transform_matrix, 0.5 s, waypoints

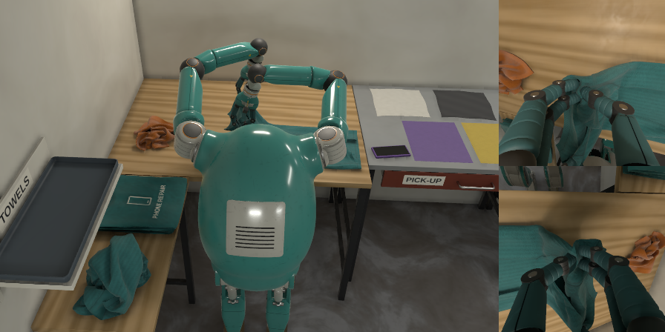R 357 90 979, -1 30 -95, 0 95 30, 0, tips 0 -16 145, 12 2 146, -12 0 146. L 569 77 981, 1 23 -97, 0 -97 -23, 0, tips 0 6 144, 12 -12 145, -12 -8 147. Base. Camera -1245 -33 2074, 77 4 -63, 5 -100 0
right matrix: -1.000 -0.004 -0.010 0.357 -0.007 0.954 0.299 0.090 0.009 0.299 -0.954 0.979; gripper: 0.000; thumb: 0.000 -0.016 0.145; index: 0.012 0.002 0.146; middle: -0.012 0.000 0.146
left matrix: 1.000 0.003 0.008 0.569 0.001 -0.973 0.231 0.077 0.008 -0.231 -0.973 0.981; gripper: 0.000; thumb: 0.000 0.006 0.144; index: 0.012 -0.012 0.145; middle: -0.012 -0.008 0.147
base: 0.000 0.000 0.000

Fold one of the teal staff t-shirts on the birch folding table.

right matrix: -1.000 -0.003 -0.016 0.354 -0.008 0.950 0.312 0.080 0.014 0.312 -0.950 0.985; thumb: 0.000 0.008 0.133; index: 0.012 -0.015 0.136; middle: -0.012 -0.018 0.136
left matrix: 1.000 0.012 0.012 0.567 0.009 -0.969 0.246 0.068 0.015 -0.246 -0.969 0.986; thumb: 0.000 -0.017 0.131; index: 0.012 0.004 0.138; middle: -0.012 0.013 0.136
